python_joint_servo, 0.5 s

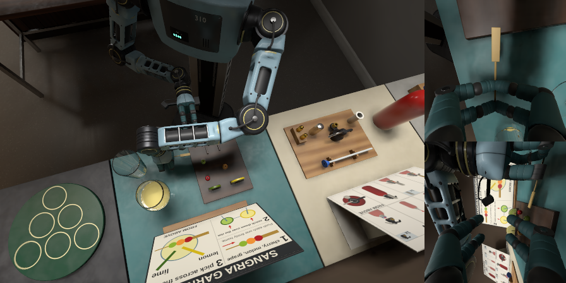R joints 12 24 -77 124 -61 -51 -106, 376 92 120, 85 53 0, 0 0 -100, 37, tips 19 -26 132, 19 27 131, -19 26 131, -19 -26 131. L joints 70 14 -80 78 -110 96 91, 484 37 18, -5 9 -99, 88 47 0, 0, tips 19 5 108, 19 -5 108, -19 -5 108, -19 5 108. Torso joints 726. Camera 620 229 795, -32 -7 -95, -34 94 5
right.servo_j([0.217, 0.420, -1.341, 2.166, -1.073, -0.884, -1.856])
right.gripper.move(0.037)
right.move_thumb(0.019, -0.026, 0.132)
right.move_index(0.019, 0.027, 0.131)
right.move_middle(-0.019, 0.026, 0.131)
right.move_ring(-0.019, -0.026, 0.131)
left.servo_j([1.224, 0.237, -1.405, 1.355, -1.920, 1.679, 1.584])
left.gripper.move(0.000)
left.move_thumb(0.019, 0.005, 0.108)
left.move_index(0.019, -0.005, 0.108)
left.move_middle(-0.019, -0.005, 0.108)
left.move_ring(-0.019, 0.005, 0.108)
torso.move(0.726)

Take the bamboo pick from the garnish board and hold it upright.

right.servo_j([0.234, 0.409, -1.328, 2.149, -1.051, -0.875, -1.860])
left.servo_j([1.318, 0.311, -1.291, 1.505, -1.829, 1.770, 1.651])
left.move_thumb(0.019, 0.001, 0.105)
left.move_index(0.019, 0.001, 0.104)
left.move_middle(-0.019, 0.001, 0.103)
left.move_ring(-0.019, -0.001, 0.103)
